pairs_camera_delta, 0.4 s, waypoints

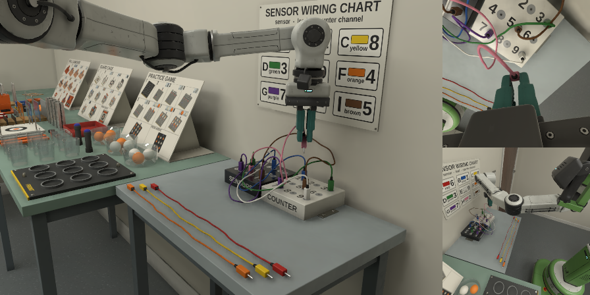R 194 -27 900, -1 97 25, 99 4 -12, 11. Base. Camera 418, 0 -96 -28

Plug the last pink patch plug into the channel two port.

position x=+20 y=-19 z=+43 rotation rx=+10.7 ry=+1.8 rz=-1.0 grip=-11 | base forward=+1 left=+1 turn_left=+0.0
